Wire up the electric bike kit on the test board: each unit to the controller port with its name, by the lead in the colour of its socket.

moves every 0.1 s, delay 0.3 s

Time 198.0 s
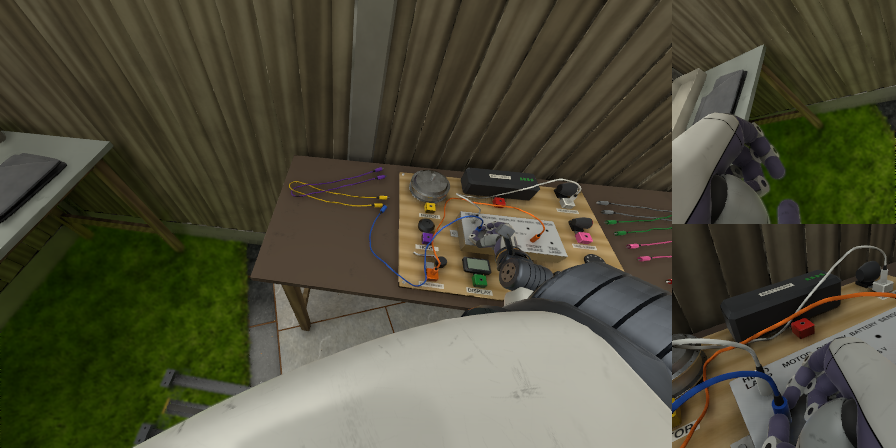C555 R602654350464569562581490558001t521535606i518558609m506545563r490543556l478542550e573627228 L361585267500600500537500407010t517471607i518435608m506457574r490460566l479460559e379585179 E478555

R500500501i500501500
hold
hold
Rt497505500i501494499m500499512r500497510l501497509
hold
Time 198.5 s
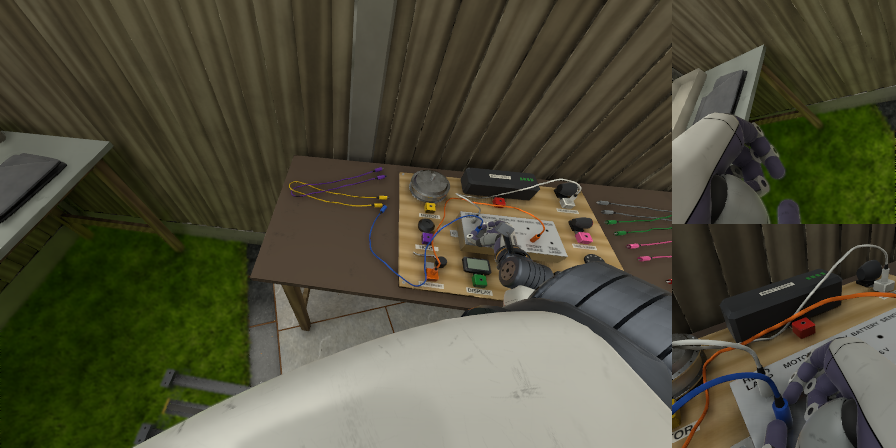C555 R602654351464570562581491558009t521530606i518563609m506545563r490543556l478542550e573628229 L361584267500600500537500407010t517471607i518435608m506457574r490460566l479460559e379585179 E478555

R500501501i500494499
R500501501t499498500i500499500
Rt500509495i502490494m500500499r500500499l500501500
Rt502520488i505481486m500500497r500500497l501501498
Rt504528481i506476480m500500497l501500497
Rt503528480m500500497r500500497l501500497
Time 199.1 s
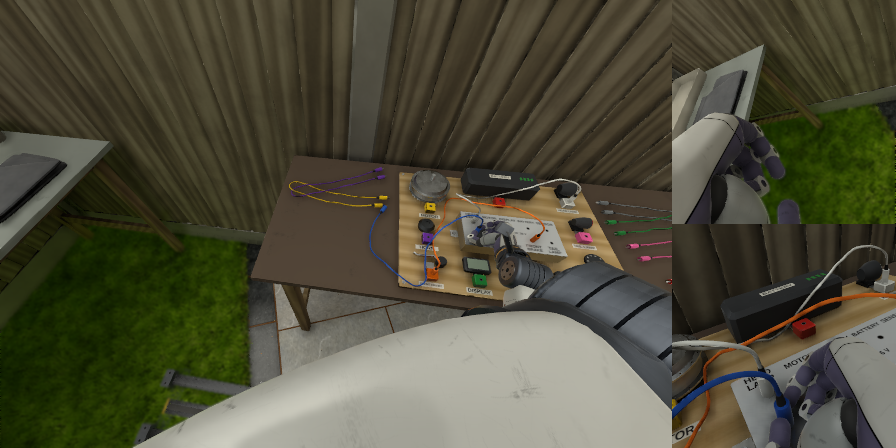C555 R602654351464570562581490558003t518533606i518559608m506544574r490540566l479538559e573628229 L361585267500600500537500407010t517471607i518435608m506457574r490460566l479460559e379585179 E478555

Rt503529478i506474480m500500497r500500497
Rm500500497r500500497l500500498
Rm500500497r500500497l500500498
Ri506474479m500500497l500501498
Rt502528477m500500497r500501498l500501498
